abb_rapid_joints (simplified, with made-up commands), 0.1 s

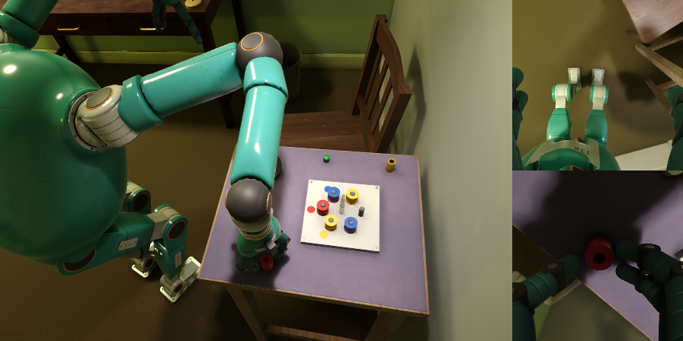R joints 124 65 103 117 81 80 40, 77 -609 41, 0 0 -100, 97 -24 0, 33, tips 0 -26 146, 12 25 147, -12 24 147. L joints 143 33 -75 87 -66 96 -3, 432 -77 208, 0 0 -100, 0 -100 0, 126, tips 0 75 145, 12 -74 147, -12 -74 147. Torso joints 336. Base. Camera -117 -849 768, 41 43 -80, 59 -79 -13
T_ROB_R: MoveAbsJ [124.2,65.5,103.4,116.7,81.0,79.7,40.5], v10, fine, tool0;
T_ROB_R: g_MoveTo 33.3;
T_ROB_R: Set_thumb [0.0,-25.8,145.6];
T_ROB_R: Set_index [11.5,24.7,146.6];
T_ROB_R: Set_middle [-11.5,24.5,146.7];
T_ROB_L: MoveAbsJ [143.1,33.5,-75.3,87.0,-65.9,96.2,-3.1], v10, fine, tool0;
T_ROB_L: g_MoveTo 126.1;
T_ROB_L: Set_thumb [0.0,75.1,145.4];
T_ROB_L: Set_index [11.5,-74.1,146.5];
T_ROB_L: Set_middle [-11.5,-74.1,146.5];
Set_torso [335.8];
Set_base [0.0,0.0,0.0];

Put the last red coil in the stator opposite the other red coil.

T_ROB_R: MoveAbsJ [123.8,65.5,105.3,116.9,82.0,78.3,40.3], v80, fine, tool0;
T_ROB_R: g_MoveTo 33.1;
T_ROB_R: Set_thumb [0.0,-25.9,145.6];
T_ROB_R: Set_index [11.5,25.2,146.5];
T_ROB_R: Set_middle [-11.5,24.7,146.6];
Set_base [0.1,0.0,0.0];
